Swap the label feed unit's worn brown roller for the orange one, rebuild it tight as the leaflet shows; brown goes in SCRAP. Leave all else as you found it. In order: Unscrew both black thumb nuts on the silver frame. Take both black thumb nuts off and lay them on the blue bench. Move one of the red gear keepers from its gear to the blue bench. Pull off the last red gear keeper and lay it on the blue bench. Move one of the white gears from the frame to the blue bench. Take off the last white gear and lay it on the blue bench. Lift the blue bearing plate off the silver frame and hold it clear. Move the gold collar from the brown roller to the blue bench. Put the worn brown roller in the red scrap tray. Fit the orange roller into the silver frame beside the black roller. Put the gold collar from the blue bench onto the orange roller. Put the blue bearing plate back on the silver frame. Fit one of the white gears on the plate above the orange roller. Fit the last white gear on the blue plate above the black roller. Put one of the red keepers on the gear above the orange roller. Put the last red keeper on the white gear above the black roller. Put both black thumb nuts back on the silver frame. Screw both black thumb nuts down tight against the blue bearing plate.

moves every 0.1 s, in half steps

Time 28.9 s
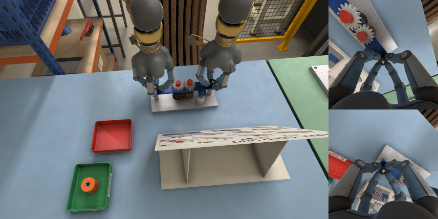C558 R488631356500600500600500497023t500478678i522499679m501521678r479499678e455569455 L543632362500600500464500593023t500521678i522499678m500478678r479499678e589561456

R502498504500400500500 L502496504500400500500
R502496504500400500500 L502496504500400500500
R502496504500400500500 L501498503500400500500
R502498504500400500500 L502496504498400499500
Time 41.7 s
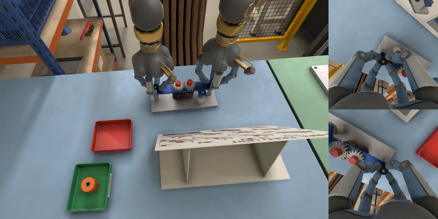C558 R488631356500600501400500509024t500479679i523500679m500523679r479500679e464570458 L543631362500600500494500400023t500522679i521500678m500479679r478499678e616541434

R501498503498402499500t500513493i480500489m502479489r519500489 L500498504500392500500
R501498503500402500500t500514493i479500489m502478488 L500498504501392498500r519501490
R502496501500404500500 L501498503500394500500
R502498501500404500500r519500489 L501498503498394499500
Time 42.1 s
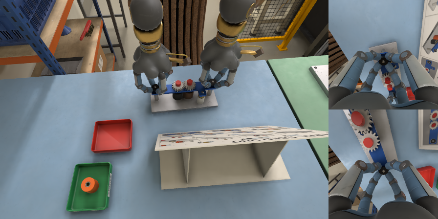C558 R488631357500600500420500440023t500479679i522500679m500522679r479500678e463570458 L543631362499600500569501427023t500522679i521500678m500479679r478499678e611549441

R502498501500402500500 L501498503498392499500
R502498501500402500500 L501498503500394500500
R502498501500404500500e485498491 L501498503500394500500e468518518
R502498501498404499500 L501498503501394498500
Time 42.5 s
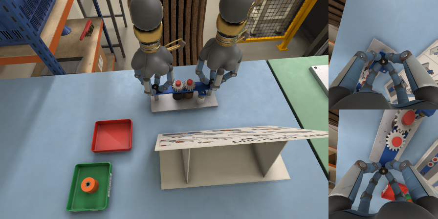C558 R488631356500600500481500402023t500479679i522499679m500522679r479500678e461570457 L543631362500600500600500500023t500522679i521500678m500479679r478499678e603555448

R503498502500402500500 L501498503500394500500
R503498502500404500500 L501498503498394499500
R503498502500406500500e485498491 L502498504498396499500
R503498502498406499500 L502498504500398500500
